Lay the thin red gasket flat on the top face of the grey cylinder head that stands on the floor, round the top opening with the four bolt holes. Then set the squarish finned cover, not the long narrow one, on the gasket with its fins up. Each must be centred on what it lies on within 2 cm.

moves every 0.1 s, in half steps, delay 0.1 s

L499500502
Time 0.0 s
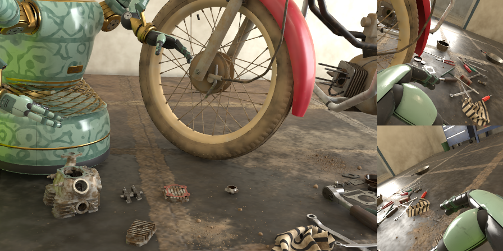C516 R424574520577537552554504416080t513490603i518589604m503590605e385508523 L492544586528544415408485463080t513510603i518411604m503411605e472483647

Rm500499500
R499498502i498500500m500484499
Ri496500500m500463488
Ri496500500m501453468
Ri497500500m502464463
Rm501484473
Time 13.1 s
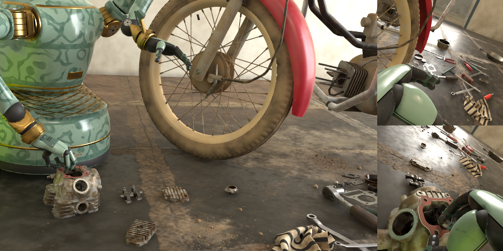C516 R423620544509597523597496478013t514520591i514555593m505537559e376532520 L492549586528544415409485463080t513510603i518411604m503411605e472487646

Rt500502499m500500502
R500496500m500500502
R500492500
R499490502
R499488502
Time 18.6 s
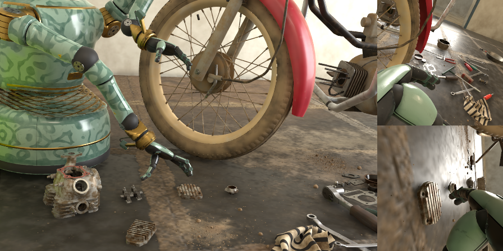C516 R493631566520586452592500538080t513469589i518610590m503610591e433548566 L492549586528544415409485463080t513510603i518411604m503411605e471487647

hold
hold
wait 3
R495494493t500506506i500490508m500492507 L503512499503502499500
R489486487t500512509i500486510m500488509 L507528495505504498500
R479476480t500511508i500485510m500488509e498472461 L515552492510506498500
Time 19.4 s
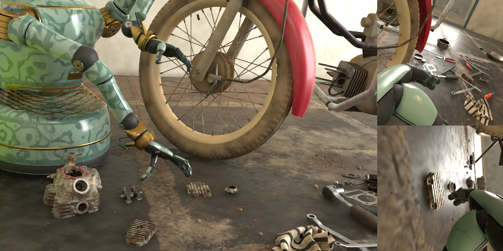C516 R492630565520586452592500538080t513472592i518606594m503607594e433547565 L493551586527545415408486463080t513510603i518411604m503411605e472488646

R472468472t500508505i500487508m500488508e495462450 L523576490516510499500
R468464466i500493504m500489506e493456453 L527590487519512499500
R466464462t500503502i500495503m500494503e489456456 L529596488519512499500
R462470460t500504503m500496502e485462459 L529600488521512499500
R460478459t500506504 L531600489521514499500
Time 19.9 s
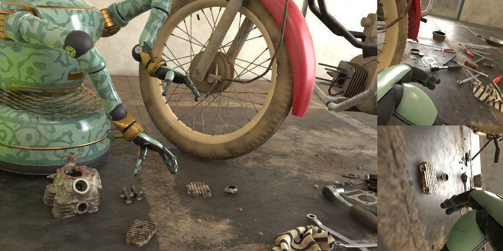C516 R484621556520586453592500539080t513483600i518591604m503591604e432536553 L500574583519558421405492471080t513510603i518411604m503411605e480501637

R461484457t500503501i500497501 L531600489522514498500
R461486457t500501500i500501500 L531600492522512498500
R461486457t500503501 L531600492521512499500
R461486457 L533600492521512499500
R462486460 L533598492522512498500
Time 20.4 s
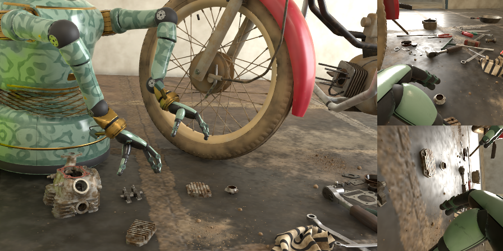C516 R474616544520586453592500539080t513487602i518589604m503590605e425529542 L509603580510572432402497483080t513510603i518411604m503411605e483521629

R467488465 L531594493519512499500
R477492475 L524586492513508500500
R485496485 L519572490509504500500
R492498494 L512548490
L505526494501500498500
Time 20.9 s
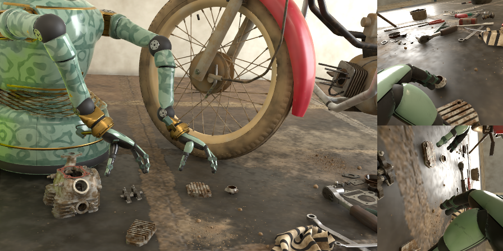C516 R467614537520586453592500539080t513489603i518589604m503590605e419526535 L515627578505581441400499491080t513510603i518411604m503411605e480542624

L503512499
hold
hold
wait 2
L500510496
L499524493500498500500
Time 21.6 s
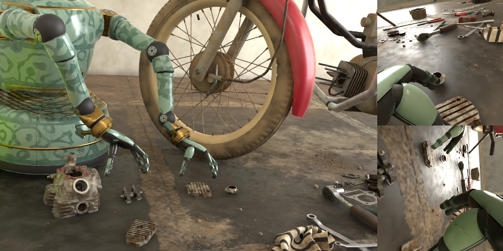C516 R467614537520586452592500538080t513489603i518589604m503590605e419526535 L516629578505581441400500491080t513510603i518411604m503411605e478547624

L501536494
L500538496500498500500
L499528497
L500516500
hold
